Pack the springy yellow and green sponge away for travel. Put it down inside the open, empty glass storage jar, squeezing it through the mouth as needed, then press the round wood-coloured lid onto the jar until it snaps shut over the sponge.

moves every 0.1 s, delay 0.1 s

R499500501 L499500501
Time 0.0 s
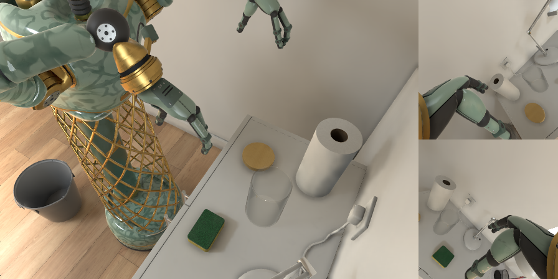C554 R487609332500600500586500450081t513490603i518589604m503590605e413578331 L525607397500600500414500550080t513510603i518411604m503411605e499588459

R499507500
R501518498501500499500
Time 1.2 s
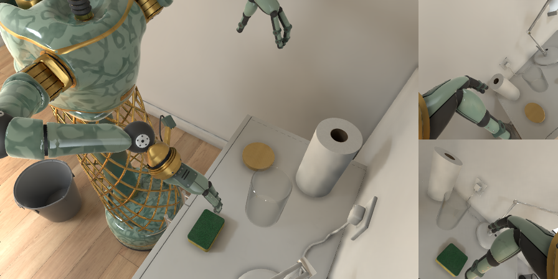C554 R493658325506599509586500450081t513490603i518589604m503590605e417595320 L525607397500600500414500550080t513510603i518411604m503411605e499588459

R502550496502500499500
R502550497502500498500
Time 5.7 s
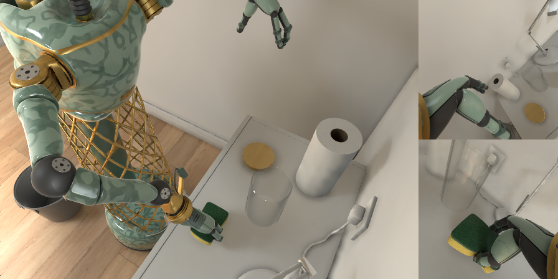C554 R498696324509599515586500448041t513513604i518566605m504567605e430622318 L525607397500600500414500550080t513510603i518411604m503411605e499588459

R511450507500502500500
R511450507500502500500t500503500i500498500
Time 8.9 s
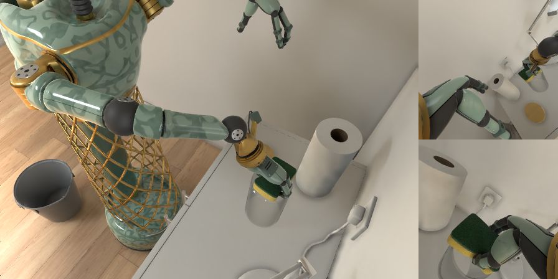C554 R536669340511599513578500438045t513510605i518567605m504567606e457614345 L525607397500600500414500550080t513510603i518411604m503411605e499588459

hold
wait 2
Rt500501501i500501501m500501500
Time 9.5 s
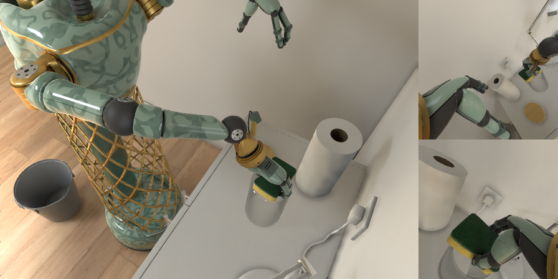C554 R536668340511599513578500438049t513507605i518570606m504569606e457614345 L525607397500600500414500550080t513510603i518411604m503411605e499588459

Rt500487499m500515499
Rt500489498i500510499m500511499
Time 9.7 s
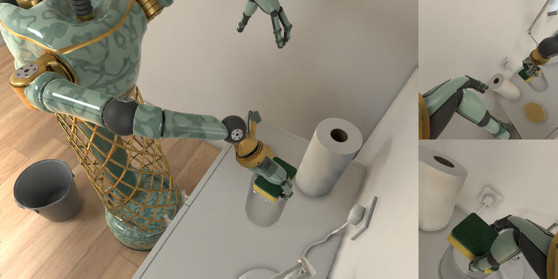C554 R536668340511599513578500438068t513499605i518579606m504579606e457614345 L525607397500600500414500550080t513510603i518411604m503411605e499588459

Rt500496499m500505500
Ri500502500m500501500
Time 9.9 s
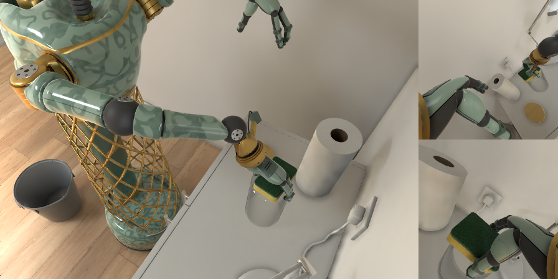C554 R536668340511599513578500438080t513493604i518585605m503586605e457614345 L525607397500600500414500550080t513510603i518411604m503411605e499588459

R496499501
R496492501
R496484501
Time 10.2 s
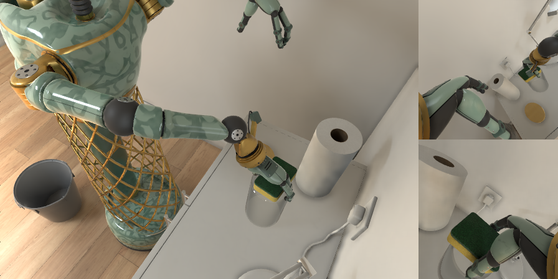C554 R536668340511599513578500438081t513493604i518586605m503586605e457614345 L525607397500600500414500550080t513510603i518411604m503411605e499588459

R492479505499502501500
R488477510497503503500
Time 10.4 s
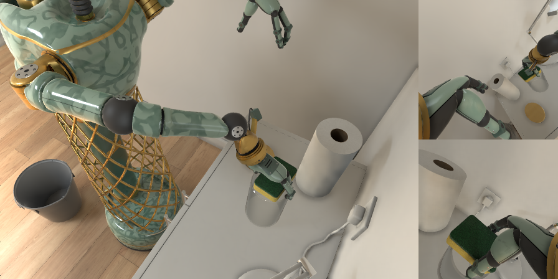C554 R536665340511599513578500438081t513493604i518586605m503586605e456612345 L525607397500600500414500550080t513510603i518411604m503411605e499588459

R484484515494504505500
R481495519493505507500
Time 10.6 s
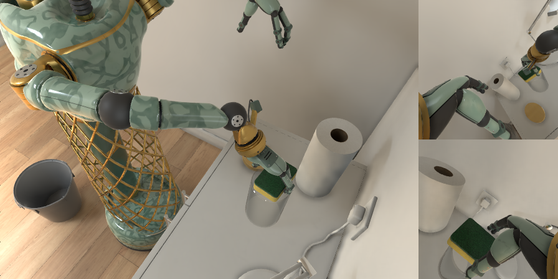C554 R534660342509599511577500436081t513493604i518586605m503586605e456607345 L525607397500600500414500550080t513510603i518411604m503411605e499588459

R483500517493505506500
R487501512495504504500
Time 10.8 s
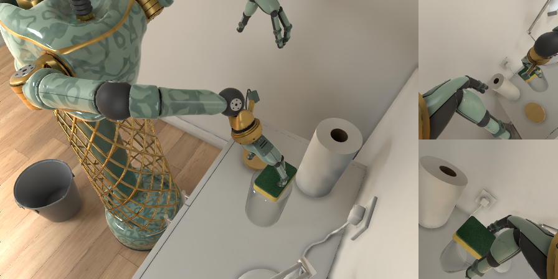C554 R530659346504600505574500433081t513493604i518586605m503586605e456604347 L525607397500600500414500550080t513510603i518411604m503411605e499588459

R491501506498502503500
hold
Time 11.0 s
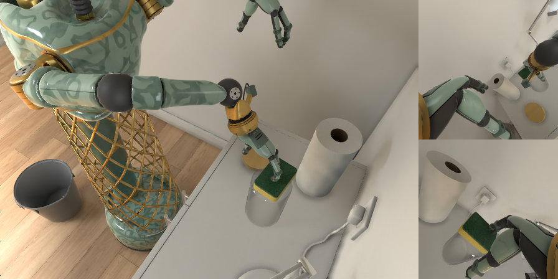C554 R528659349501600500572499431081t513493604i518586605m503586605e456602350 L525607397500600500414500550080t513510603i518411604m503411605e499588459

R497500500500500500500
hold
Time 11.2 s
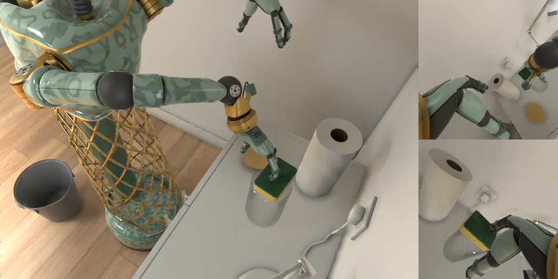C554 R527659349500600500572500430081t513493604i518586605m503586605e456602350 L525607397500600500414500550080t513510603i518411604m503411605e499588459

hold
R498508500
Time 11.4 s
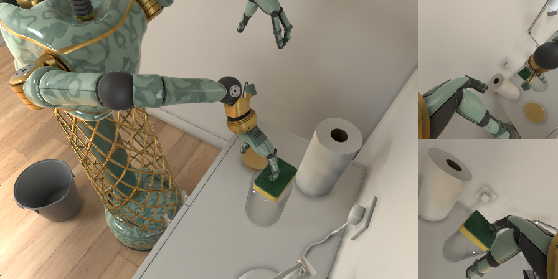C554 R527659349500600500572500430081t513493604i518586605m503586605e456602350 L525607397500600500414500550080t513510603i518411604m503411605e499588459

R498516500
R498518499
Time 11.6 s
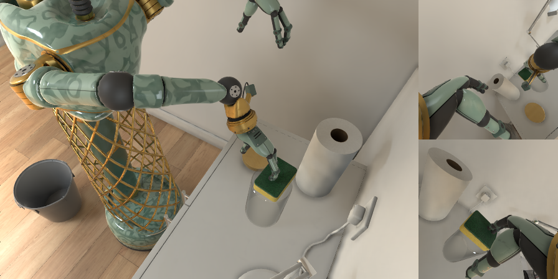C554 R527661349500600500572500430081t513493604i518586605m503586605e456603350 L525607397500600500414500550080t513510603i518411604m503411605e499588459

R497517499
R497518499
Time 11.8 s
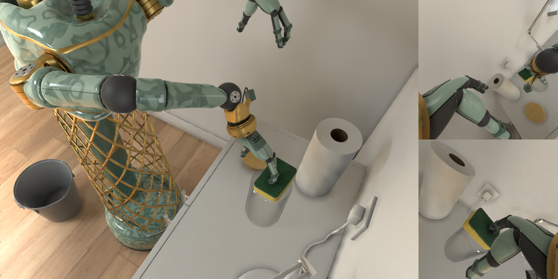C554 R527664349500600500572500430081t513493604i518586605m503586605e457605350 L525607397500600500414500550080t513510603i518411604m503411605e499588459

R497518499
R495518499
